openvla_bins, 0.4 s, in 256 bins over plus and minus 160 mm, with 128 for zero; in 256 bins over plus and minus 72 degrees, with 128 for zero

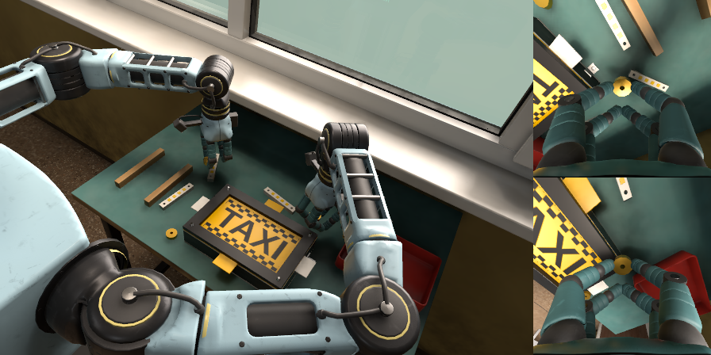R 112 92 803, -10 70 71, 90 -24 35, 19, tips 19 -17 130, 19 18 131, -19 5 126, -19 -5 126. L -122 -49 907, -9 69 72, -32 -71 63, 20, tips 19 18 131, 19 -18 131, -19 -7 128, -19 6 127. Base. Camera 731, 10 -69 -72

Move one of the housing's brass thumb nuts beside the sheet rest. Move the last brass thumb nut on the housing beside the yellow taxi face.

125 122 135 120 186 187 8 128 128 128 128 128 128 128 128 128 128 128 128 95 101 150 119 186 187 12 128 129 128 128 127 128 128 128 128 128 129 128 128 128 128
